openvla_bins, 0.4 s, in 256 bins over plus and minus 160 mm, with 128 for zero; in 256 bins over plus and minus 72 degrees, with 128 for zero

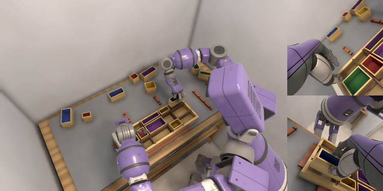R 199 1 1180, 4 62 78, 52 66 -55, 28, tips 17 37 125, 26 79 126, 3 81 126, -10 40 66. L -91 187 997, 0 59 81, 32 77 -56, 20, tips 14 -29 124, 21 -66 126, 4 -62 126, -10 -40 66. Base. Camera 1104, 0 -58 -81

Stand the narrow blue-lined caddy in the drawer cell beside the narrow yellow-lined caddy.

128 131 132 126 128 128 36 128 128 128 128 128 128 128 128 128 128 128 128 128 128 128 128 128 128 51 128 128 128 128 128 128 128 128 128 128 128 128 128 128 128
